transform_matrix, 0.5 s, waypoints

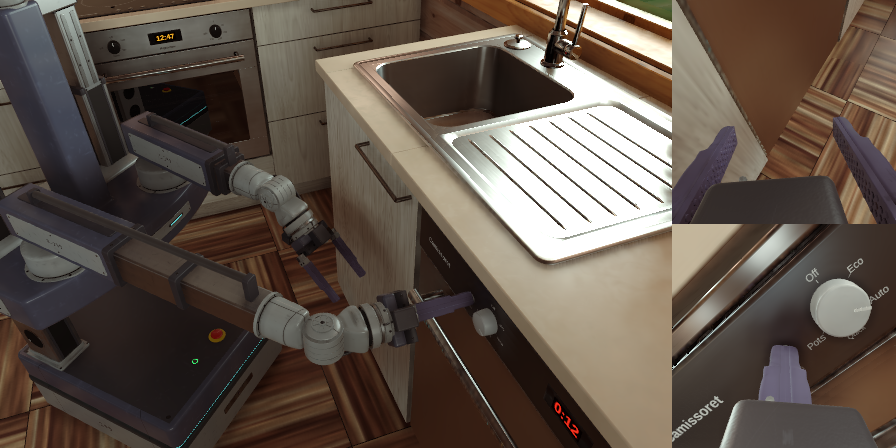R 887 -43 784, 71 71 -2, 48 -50 -72, 0. L 623 53 628, 72 -15 -68, -20 -98 0, 80. Camera 1006 -668 1437, -38 69 -62, 89 45 -5
right matrix: 0.522 0.479 0.706 0.887 -0.500 -0.500 0.708 -0.043 0.692 -0.722 -0.022 0.784; gripper: 0.000
left matrix: 0.666 -0.196 0.720 0.623 -0.131 -0.981 -0.146 0.053 0.734 0.003 -0.679 0.628; gripper: 0.080

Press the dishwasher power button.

right matrix: 0.521 0.479 0.707 0.862 -0.501 -0.499 0.707 -0.066 0.691 -0.722 -0.020 0.784; gripper: 0.040
left matrix: 0.667 -0.196 0.719 0.624 -0.131 -0.981 -0.146 0.054 0.734 0.003 -0.679 0.628
